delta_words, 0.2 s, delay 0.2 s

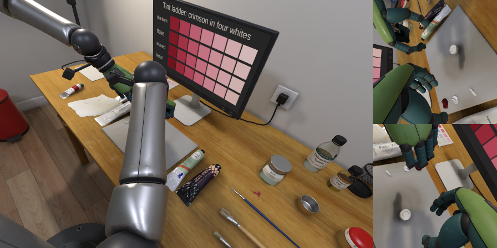R -50 405 414, -3 98 -17, 21 17 96, 46, tips 15 16 124, 23 76 125, 6 77 125, -10 40 66, -22 39 59. L -165 409 541, 11 92 37, -86 -10 51, 52, tips 15 -14 124, 21 -81 125, 4 -82 125, -12 -82 122, -28 -84 109. Camera 520, 9 68 73, 99 -13 0

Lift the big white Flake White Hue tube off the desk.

R left 19 down 16 away 13 tipaway 3 cw 30 tipright 4 close 1t500501500i500500500m500500500r500501500l500500501 L left 36 down 6 away 47 tipaway 1 cw 11 tipright 7 open 2t500502500i500500500m500500500r500500500
